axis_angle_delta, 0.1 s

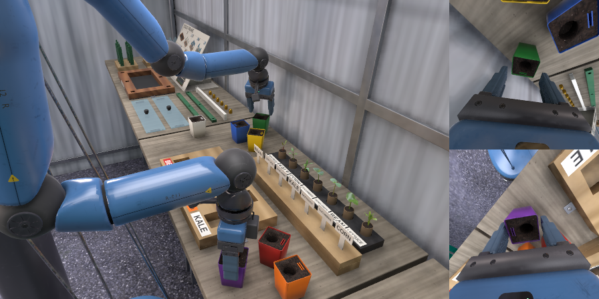R 345 -185 909, 0 0 -100, 42 91 0, 67. L 619 450 950, 20 27 -94, -81 59 0, 67. Base. Camera 218 -656 1457, 20 84 -50, 97 -23 -1

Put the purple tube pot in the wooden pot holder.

right position: 0.0 0.0 0.0; gripper: 6.4
base: 0.0 0.0 0.0
